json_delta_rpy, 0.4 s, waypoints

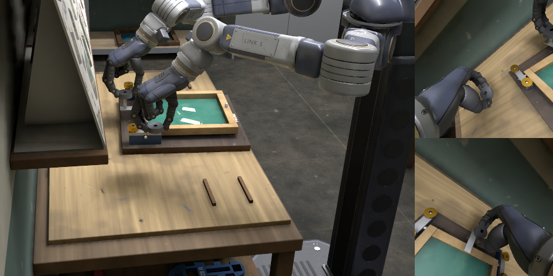R 595 -33 112, -1 0 -100, 100 -6 -1, 28, tips 15 22 124, 24 66 126, 6 66 125, -10 43 56, -22 42 51. L 552 202 130, 0 0 -100, -100 7 0, 28, tips 15 -24 125, 24 -67 126, 6 -67 125, -10 -42 56, -22 -42 51. Base. Camera 734 1411 727, -22 -86 -46, -97 22 5

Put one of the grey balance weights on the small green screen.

{"right": {"position": {"x": 0.1, "y": -1.1, "z": -30.2}, "grip": 0.14, "thumb": {"thumb_x": 0.9, "thumb_y": 11.6, "thumb_z": -2.1}, "index": {"index_x": -1.0, "index_y": -6.1, "index_z": -1.6}, "middle": {"middle_x": -0.1, "middle_y": -4.7, "middle_z": -1.5}, "ring": {"ring_x": -0.1, "ring_y": 0.2, "ring_z": -0.1}, "little": {"little_x": 0.4, "little_y": 0.0, "little_z": -0.1}}, "left": {"position": {"x": 0.0, "y": -0.1, "z": 0.3}, "grip": 0.13, "thumb": {"thumb_x": 0.9, "thumb_y": -14.1, "thumb_z": -3.5}, "index": {"index_x": -1.1, "index_y": 8.0, "index_z": -2.0}, "middle": {"middle_x": 0.0, "middle_y": 5.6, "middle_z": -1.9}, "ring": {"ring_x": -0.2, "ring_y": -0.2, "ring_z": -0.1}, "little": {"little_x": 0.4, "little_y": 0.0, "little_z": -0.2}}}
